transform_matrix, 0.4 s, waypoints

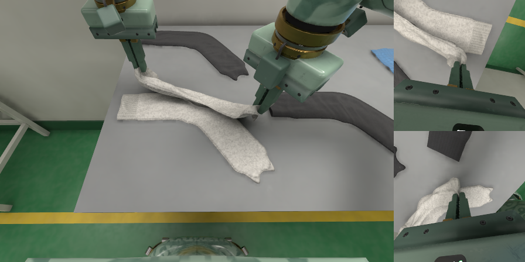R 454 -125 229, -1 2 -100, -80 -60 -1, 4. L 571 131 227, 0 0 -100, 1 100 0, 3. Base. Head 0 60. Camera 257 0 472, 50 0 -87, 0 -100 0
right matrix: 0.600 -0.800 -0.007 0.454 -0.800 -0.600 0.018 -0.125 -0.019 -0.005 -1.000 0.229; gripper: 0.004
left matrix: -1.000 0.010 -0.004 0.571 0.010 1.000 -0.004 0.131 0.004 -0.004 -1.000 0.227; gripper: 0.003
base: 0.000 0.000 0.000
head: -0.001 1.048

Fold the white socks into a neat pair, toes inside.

right matrix: 0.600 -0.800 -0.006 0.465 -0.800 -0.600 0.018 -0.130 -0.018 -0.006 -1.000 0.256; gripper: 0.002
left matrix: -1.000 0.009 -0.004 0.582 0.010 1.000 -0.004 0.125 0.004 -0.004 -1.000 0.254; gripper: 0.000
head: -0.001 1.046
